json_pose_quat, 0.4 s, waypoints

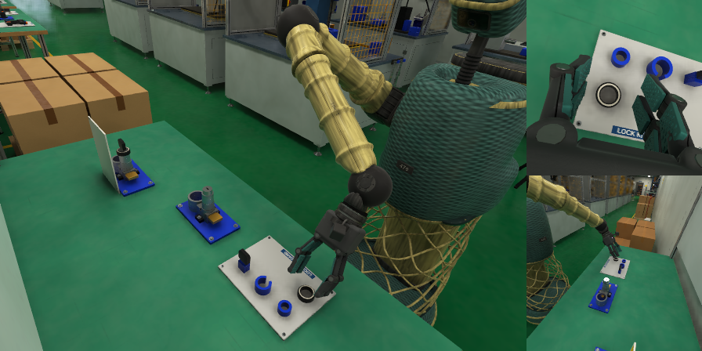R 757 161 70, 59 7 -80, 12 -99 0, 63. Camera 1108 431 616, -49 -66 -57, -83 56 7
{"arm": {"position": [0.757, 0.161, 0.070], "rotation": [0.018, -0.947, -0.060, -0.314], "gripper": 0.063}}

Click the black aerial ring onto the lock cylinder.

{"arm": {"position": [0.766, 0.162, 0.036], "rotation": [0.019, -0.946, -0.064, -0.317], "gripper": 0.056}}
